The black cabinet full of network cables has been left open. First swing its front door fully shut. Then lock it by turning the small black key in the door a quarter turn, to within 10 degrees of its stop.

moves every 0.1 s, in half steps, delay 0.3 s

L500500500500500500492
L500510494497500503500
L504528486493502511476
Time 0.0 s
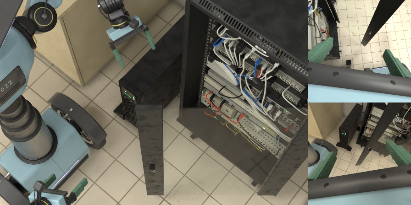C565 R430883360542551575589461477110e340889326 L481880466537578449416505446110e426828560

L506550475489504518500
L506570462487504523480
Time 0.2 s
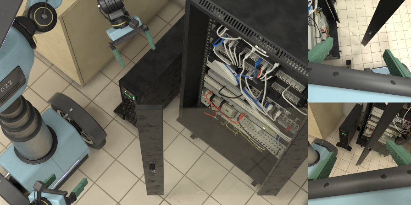C565 R430883360542551575589461477110e340889326 L480881465537578449416504446102e427828560

L506582454485504530500
L505588450483502533479
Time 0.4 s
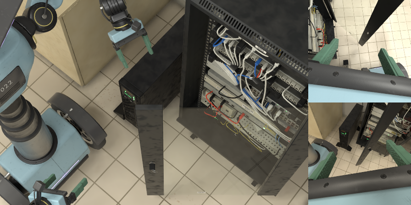C565 R430883360542551575589461477110e340889326 L481886463531578445415496447086e431831559

L505590450483500533500
L500588449483500533481
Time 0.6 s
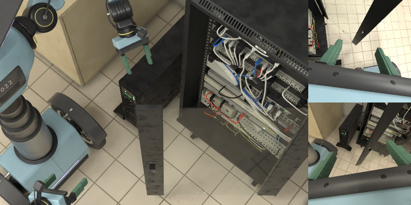C565 R430883360542551575589461477110e340889326 L482893459524578442415488449068e435833558

L496582451482498533500
L494576451481496532484
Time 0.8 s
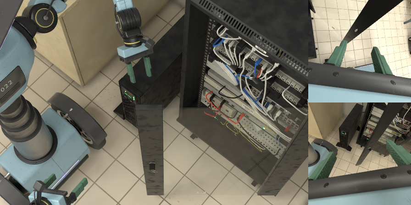C565 R430883360542551575589461477110e340889326 L482905452512575435418471451051e446843553

L491572453481494532500
L489570453478490530478
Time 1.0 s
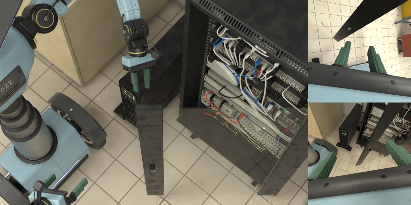C565 R430883360542551575589461477110e340889326 L482914447503572430423457453035e452850549

L485564454478488528500
L480560454480486528500
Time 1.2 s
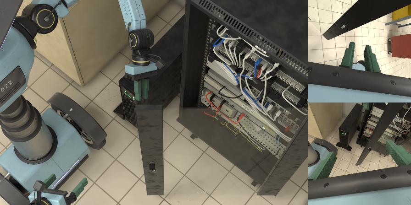C565 R430883360542551575589461477110e340889326 L481922441496566425430445455021e456857546

L478556453479482526500
L474554452480476523500
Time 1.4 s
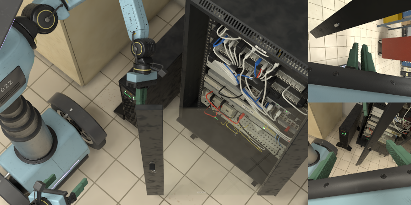C565 R430883360542551575589461477110e340889326 L480930436492559420438434457000e458864542

L472550453483472518500
L472546453484470514500
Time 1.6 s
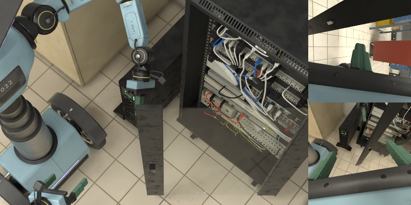C565 R430883360542551575589461477110e340889326 L477936431492552415448425459000e460871539

L474540454487466511500
L477536457490462508500
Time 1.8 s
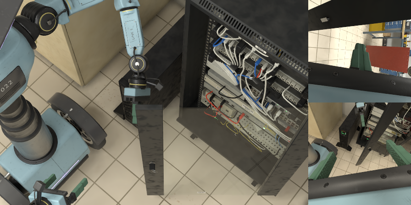C565 R430883360542551575589461477110e340889326 L474942426497546411458419459000e459879537

L482528458493462504500
L484526459496462501500
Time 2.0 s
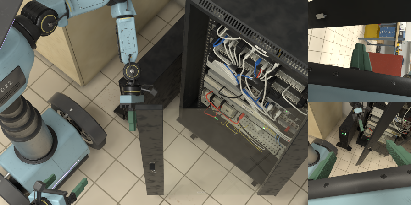C565 R430883360542551575589461477110e340889326 L471947421507542409467415459000e455888536

L486522458498462501500
L489520460500462500500
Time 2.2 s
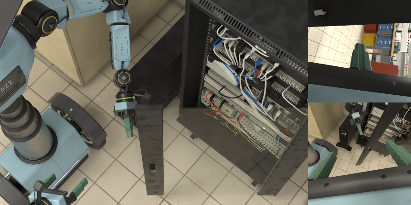C565 R430883360542551575589461477110e340889326 L469950416519539410474414457000e452896533

L493516460499460498500
L496512461501460497500
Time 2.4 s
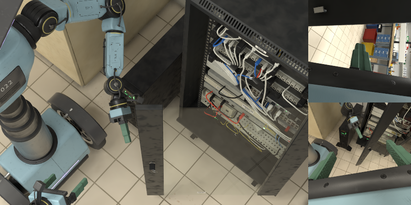C565 R430883360542551575589461477110e340889326 L467953412531539413481413454000e448904529

L498508463504462499500
L502504461504462499500
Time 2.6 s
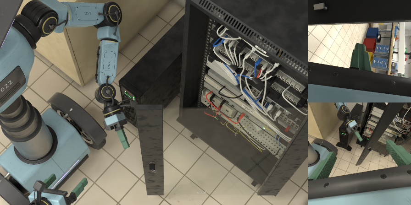C565 R430883360542551575589461477110e340889326 L467954409540539417485413452000e447907526

L507504464504462499500
L512502467504462501500
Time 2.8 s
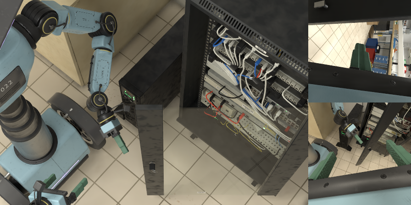C565 R430883360542551575589461477110e340889326 L466955403555540426494414449000e440918517

L520502470506460500500
L523502475506460500500
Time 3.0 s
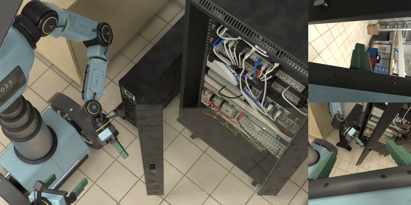C565 R430883360542551575589461477110e340889326 L467956399565540435500415448000e435924509

L527502480507462502500
L531500486505462503500
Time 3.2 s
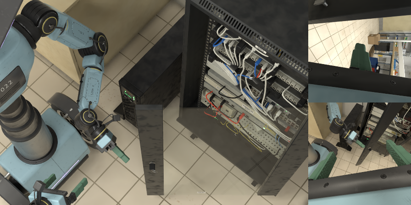C565 R430883360542551575589461477110e340889326 L469956396573542446508416446000e431928500

L533500491505462503500
L532500494508462504500
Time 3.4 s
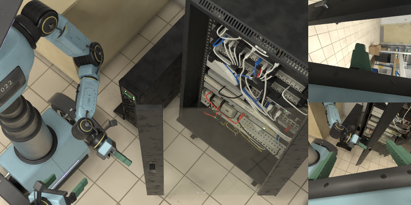C565 R430883360542551575589461477110e340889326 L471956394580543458516418446000e427930491

L533500498508464504500
L534500499506464504500
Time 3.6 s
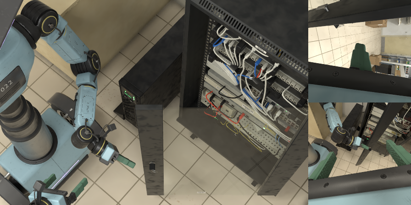C565 R430883360542551575589461477110e340889326 L474957393584544468523418447000e426930487

L534502499506464504500
L532500500506464504500
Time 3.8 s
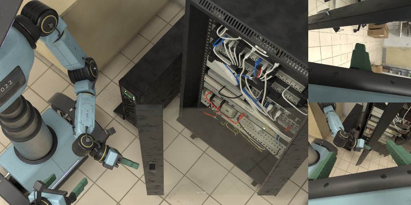C565 R430883360542551575589461477110e340889326 L479956392587547484533421449000e424930475

L526500502504470505500
L520500502503478503500
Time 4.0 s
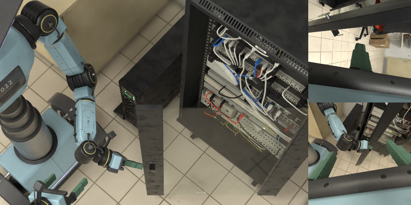C565 R430883360542551575589461477110e340889326 L482957392588548497541422452000e423929468

L513500502503484503500
L509500501501488504500
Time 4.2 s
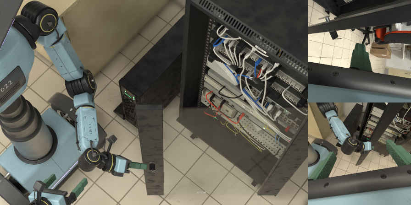C565 R430883360542551575589461477110e340889326 L485957392587549508548424456000e424926461

L504500501501492502500
L502500499
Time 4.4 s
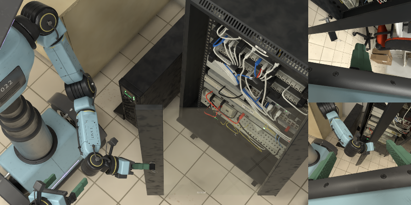C565 R430883360542551575589461477110e340889326 L487957393585550514551425458000e424925457

hold
hold
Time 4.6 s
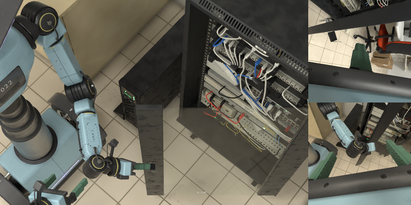C565 R430883360542551575589461477110e340889326 L487957393584551517553425460000e424924456

L501500504
L500500519497498499500
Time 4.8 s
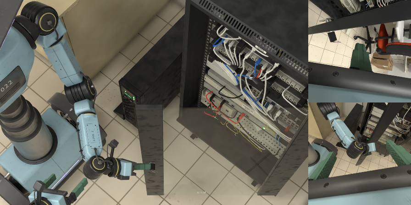C565 R430883360542551575589461477110e340889326 L487957392584551518553425460000e424924455

L498500539494494496500
L499500553494492494500
L499500561494490494500
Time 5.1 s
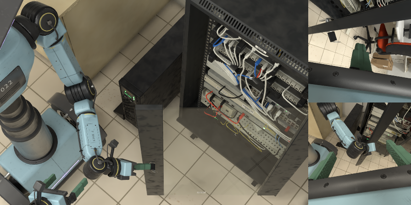C565 R430883360542551575589461477110e340889326 L488956393584551518553425460000e424925457

L502500571491488492500
L504502583491486490500
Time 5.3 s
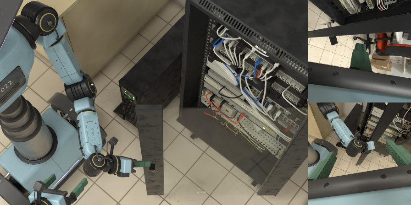C565 R430883360542551575589461477110e340889326 L487956398585550519553423463000e423927462

L508500594490484489500
L511500604487482487500
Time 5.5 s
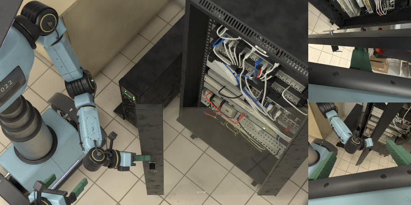C565 R430883360542551575589461477110e340889326 L487956405585548520552421467000e423929468

L516500606487482487500e500508584
L520500605489484487500
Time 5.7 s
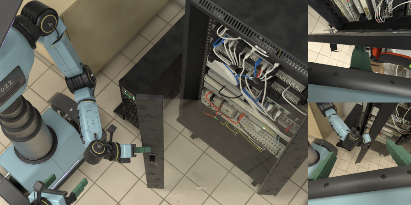C565 R430883360542551575589461477110e340889326 L488957414586546523551418473000e422931476

L524500604489484487500
L528500604487484485500
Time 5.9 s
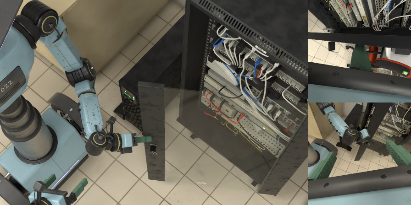C565 R430883360542551575589461477110e340889326 L489957425586543526548415481000e421932485

L532500603487484485500
L536500602489484487500
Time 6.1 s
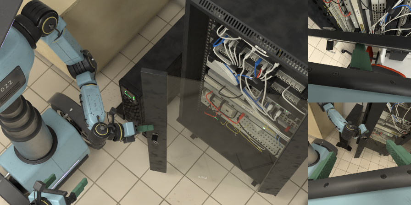C565 R430883360542551575589461477110e340889326 L491956437587540530545412487000e421932494

L541500598489484487500
L544500595489484485500
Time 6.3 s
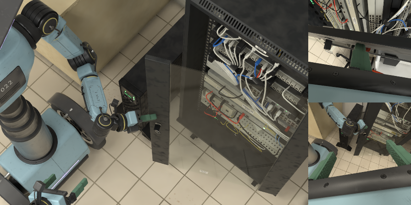C565 R430883360542551575589461477110e340889326 L495956448587537533541409494000e421931502

L545500592489486485500
L545500586491486486500e513480544
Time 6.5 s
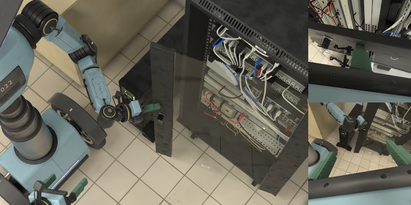C565 R430883360542551575589461477110e340889326 L499956459587534537536407500000e421930508

L545500578492488488500
L544500568492490488500
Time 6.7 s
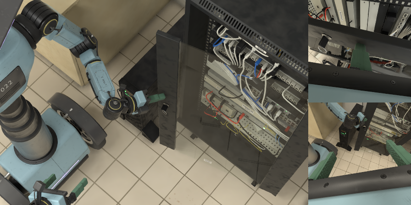C565 R430883360542551575589461477110e340889326 L503956469586531540531405506000e421928513

L538500559492490490500
L536500551493492492500
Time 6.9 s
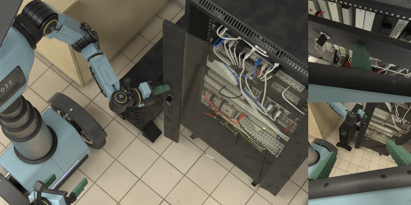C565 R430883360542551575589461477110e340889326 L508956478586528544525404511000e423926518

L531500542496494493500
L526500535496494495500
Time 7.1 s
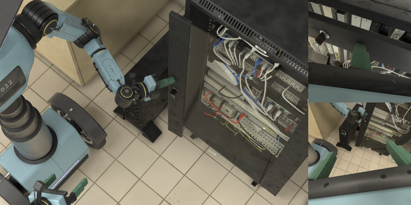C565 R430883360542551575589461477110e340889326 L513956486585525546521403515000e424924520

L521500525496496495500
L517500520496496495500
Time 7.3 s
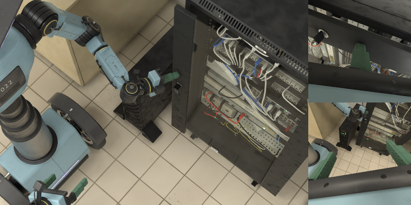C565 R430883360542551575589461477110e340889326 L516956490585524547518403517000e425924520

L515500518
L514500516499498498500
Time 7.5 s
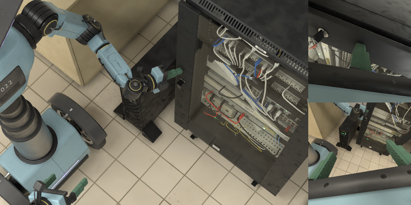C565 R430883360542551575589461477110e340889326 L519956494584523549516403519000e425923521

L508500510499498498500
hold
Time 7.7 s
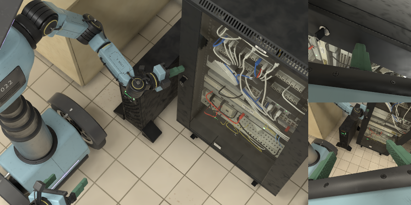C565 R430883360542551575589461477110e340889326 L521956496584522550513403520000e426923521

hold
hold
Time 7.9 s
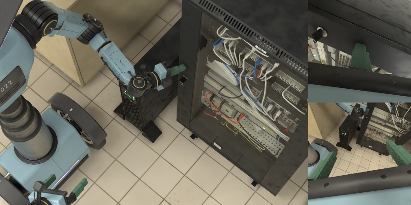C565 R430883360542551575589461477110e340889326 L522956497584522550512403521000e426923521

L485508492505502496516
L460516475509504495536
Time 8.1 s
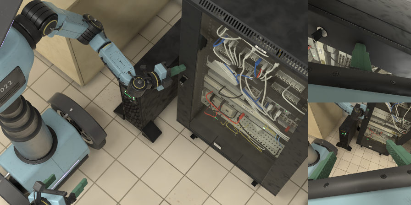C565 R430883360542551575589461477110e340889326 L522956497584521550512403521000e426923521

L442528458512508492500
L444538458515508489500
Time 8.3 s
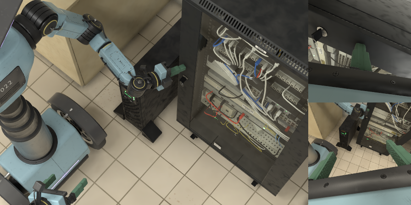C565 R430883360542551575589461477110e340889326 L521957497584520550511403520000e426923521

L461562471517510488500
L484578489518510490500
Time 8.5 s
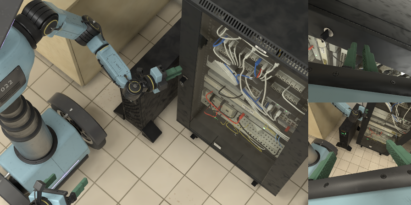C565 R430883360542551575589461477110e340889326 L516959494585517549510402517022e424924520

L504576505514508491500
L521560514510508492500
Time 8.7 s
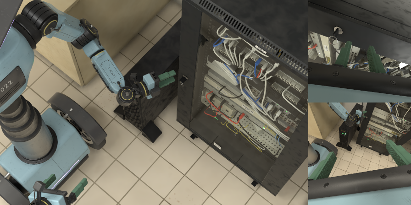C565 R430883360542551575589461477110e340889326 L510966489588508546505400509036e420927516

L537536523
L545516527
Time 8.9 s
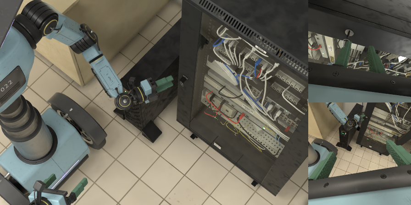C565 R430883360542551575589461477110e340889326 L509972489590504544502400504036e421928513

L540504525501500502500
L529502518
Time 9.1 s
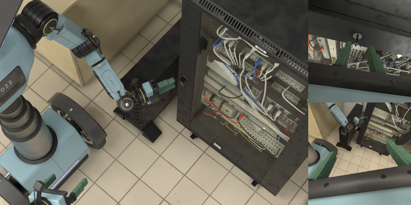C565 R430883360542551575589461477110e340889326 L512978491591499542499400500036e423929509

L516500510
hold
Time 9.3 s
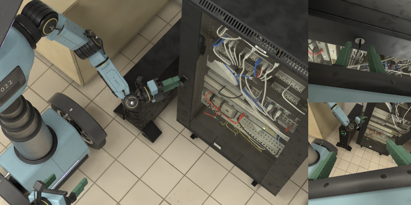C565 R430883360542551575589461477110e340889326 L518979494591499542499400500036e427928507

hold
L499500503500500500488
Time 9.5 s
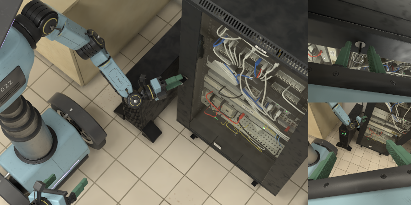C565 R430883360542551575589461477110e340889326 L520979496591500542500400500036e428927507

L499500504
L499498503500500500465
hold
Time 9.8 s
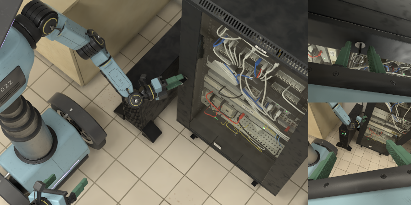C565 R430883360542551575589461477110e340889326 L520979496591500542500400500036e428927507

hold
hold
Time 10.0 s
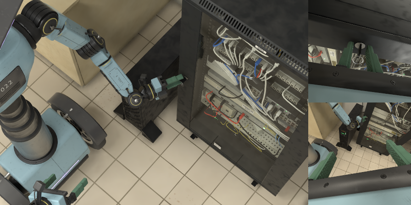C565 R430883360542551575589461477110e340889326 L520979496591500542500400500017e428927507

L501502502503500501500
L501500502506500506500
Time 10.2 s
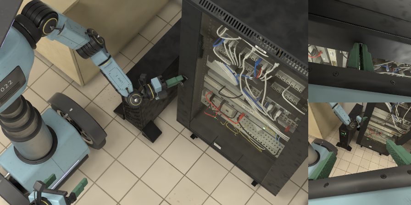C565 R430883360542551575589461477110e340889326 L520979496591500542500400500004e428927508

L501500502513500515500
L501500502520500521500
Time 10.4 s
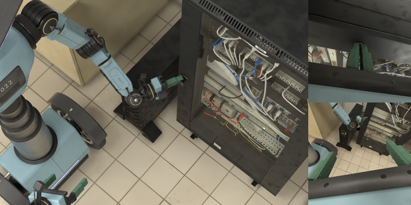C565 R430883360542551575589461477110e340889326 L520979496591500542500400500004e428927508

L503498503523498526500e506492523
L503498503525498530500
